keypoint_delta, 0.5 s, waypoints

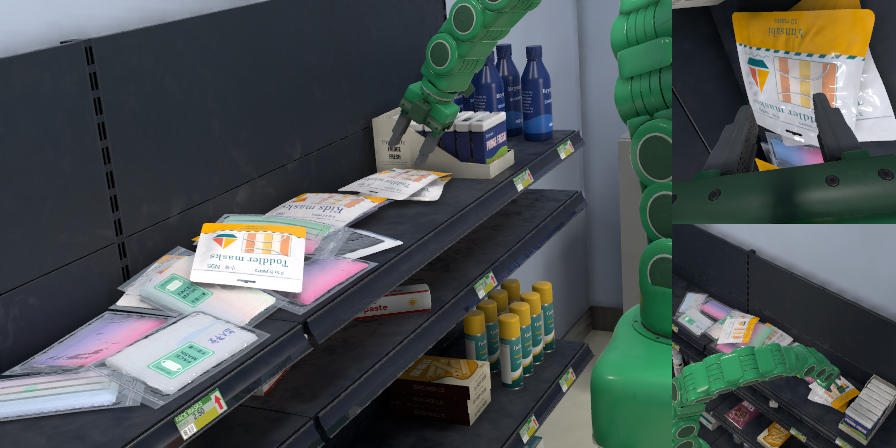R 92 436 1987, -45 84 31, 69 55 -47, 54. Camera 521, -3 27 96, 99 10 0

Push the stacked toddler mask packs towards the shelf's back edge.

R473542512509504501494495508
